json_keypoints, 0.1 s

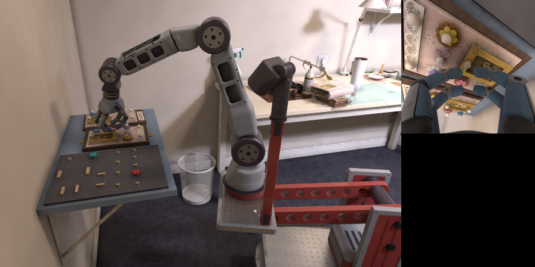R 857 -23 870, 20 -16 -97, 65 76 0, 17, tips 18 -16 130, 18 17 131, -18 16 130, -18 -16 130. Base. Camera 387 1019 1382, 9 -89 -44, -99 -11 0
{"arm": {"points": [833.8, -3.6, 986.1, 845.5, -37.1, 870.0, 869.4, -8.9, 870.2], "thumb": [18.3, -16.3, 130.5], "index": [18.4, 16.6, 130.8], "middle": [-18.4, 16.0, 130.3], "ring": [-18.4, -16.0, 130.3]}, "base": [0.0, 0.0, 0.000]}

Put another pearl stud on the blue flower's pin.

{"arm": {"points": [833.7, -3.6, 1000.1, 845.5, -37.2, 884.0, 869.4, -8.9, 884.2], "thumb": [18.3, -16.8, 130.5], "index": [18.4, 16.5, 130.7], "middle": [-18.4, 15.6, 130.0], "ring": [-18.4, -15.7, 129.9]}, "base": [0.2, 0.1, 0.000]}
